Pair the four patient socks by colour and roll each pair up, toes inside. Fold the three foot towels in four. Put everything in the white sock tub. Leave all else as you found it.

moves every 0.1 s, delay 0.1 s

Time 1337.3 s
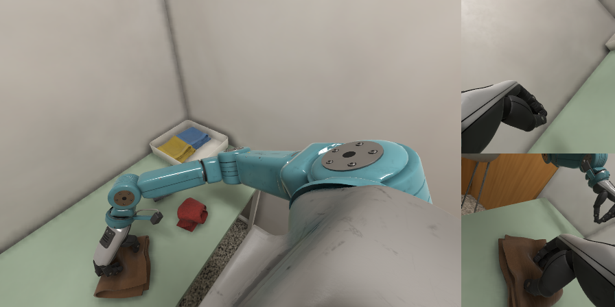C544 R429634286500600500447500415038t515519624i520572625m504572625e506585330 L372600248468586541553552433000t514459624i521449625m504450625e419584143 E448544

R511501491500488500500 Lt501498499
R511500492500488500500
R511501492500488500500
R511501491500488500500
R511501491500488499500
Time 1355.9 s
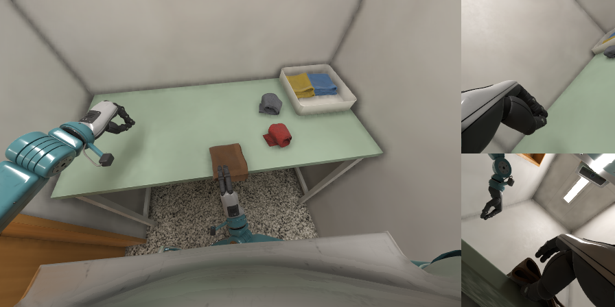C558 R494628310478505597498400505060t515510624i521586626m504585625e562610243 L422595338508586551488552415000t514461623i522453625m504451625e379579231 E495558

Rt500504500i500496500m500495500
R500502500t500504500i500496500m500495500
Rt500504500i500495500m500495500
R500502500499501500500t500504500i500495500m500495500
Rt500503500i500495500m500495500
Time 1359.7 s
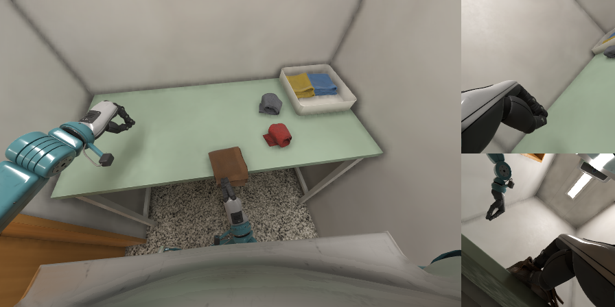C558 R496631304475513596497401513005t516531625i521550626m509551626e568610239 L422595338508586551488552415000t514460623i522452625m504451625e379579231 E495558

R506497489496499499500
R505497489497499499500
R505498490497499499500
R504499492
R503499495498500500500
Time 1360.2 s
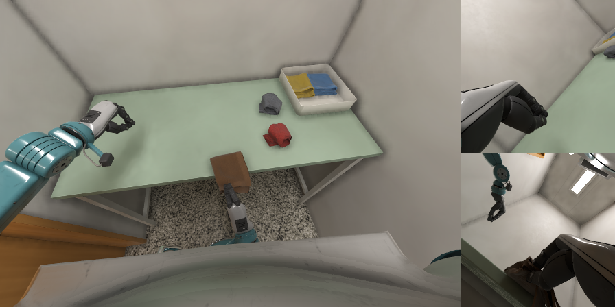C558 R498630298474521594494402520005t516531625i521550626m509551626e574609234 L422595338508586551487552415000t514460623i522452625m504451625e378579231 E495558

R502499497
hold
hold
hold
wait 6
R499500502499500499500
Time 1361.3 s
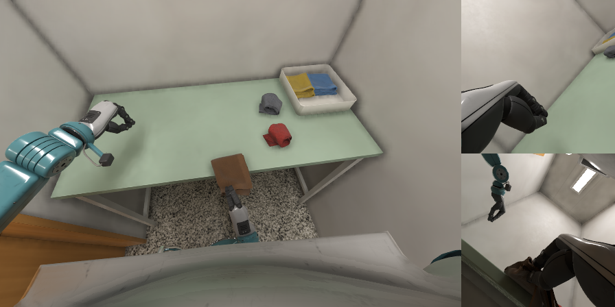C558 R499629297473522594494403522004t516531625i521550626m509551626e576608233 L422595338508586551488552415000t514460623i522452625m504451625e379579231 E495558

R499500503
R499500505498500499500
R498500505498500499500
R498499506497501500500
R498499506497501500500
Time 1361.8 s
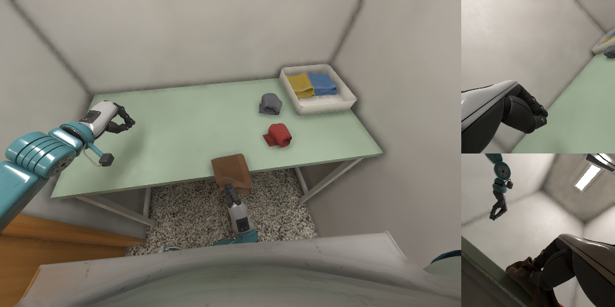C558 R499629299474525593493403524004t516531625i521550626m509551626e576608233 L422595338508586551488552415000t514460623i522452625m504451625e379579231 E495558

R498500505498500499500e498500497
R498500505498500499500
R498500505498500499500
R498499506498501499500
R498499507497501499500 Li500499500
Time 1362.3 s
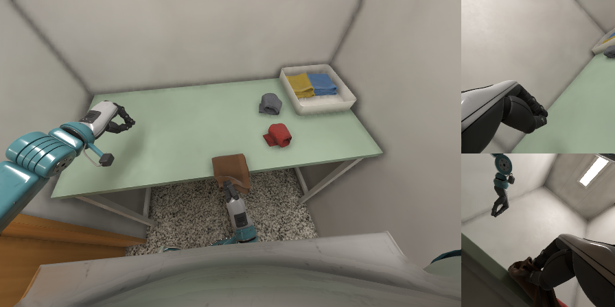C558 R498630302475529592492404528004t516531625i521550626m509551626e576609233 L422595338508586551488552415000t514460623i522452625m504451625e379579231 E495558

R498499506
R498500505498500500500 Lt501497499
R498500506498500500500
R498500506497501499500
R498500506
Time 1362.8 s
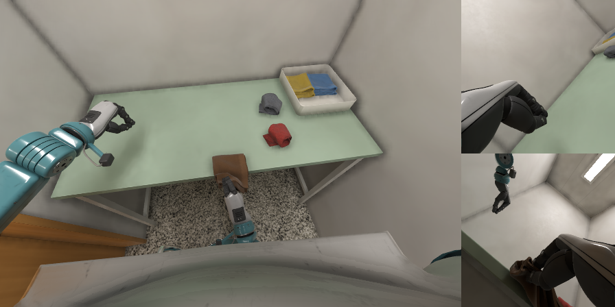C558 R497629305476533591492406532004t516531625i521550626m509551626e575609233 L422595338508586551488552415000t514460623i522452625m504451625e379579231 E495558

R498500505498500499500 Li500498500
R498500506498500499500
R498500506497500499500
R498500506497501499500
R498499506
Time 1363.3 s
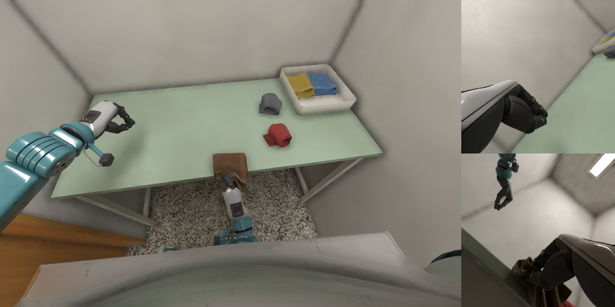C558 R496629308478538590490407537004t516531625i521550626m508551626e574609234 L422595338508586551488552415000t514460623i522452625m504451625e379579231 E495558

R498500506498500500500
R499500506498500500500 Lt500498499
hold
hold
hold
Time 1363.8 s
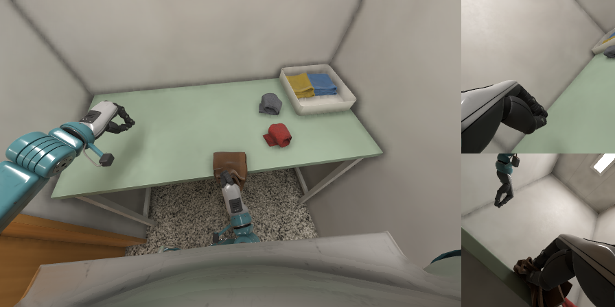C558 R495629310478540589490408539004t516531625i521550626m509551626e573609234 L422595338508586551488552415000t513461623i522452625m504451625e379579231 E495558

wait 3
L501500500
L505500500499502500500t501497499
L510500500499505500500
L518500500498508501500
L525502499497510501500
L530502499496512501500
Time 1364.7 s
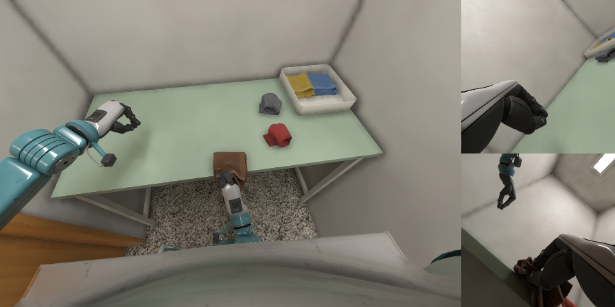C558 R495629310478540589490408539004t516531625i521550626m509551626e573609234 L428595338511587548480550415000t513461623i522452625m504451625e378578234 E495558

L533503498496514501500
L535504498496514501500
L535505498496514501500
L535505498496514502500
L535505498497514502500i501497500
